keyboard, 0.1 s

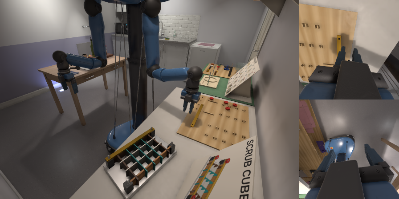R -539 447 840, 0 100 0, -90 0 44, 94. L 229 475 654, 0 100 -1, -83 1 56, 25. Base. Camera 1400, 1 53 85, 100 -1 0

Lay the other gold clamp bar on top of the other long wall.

L> d18 f7 w13 q1
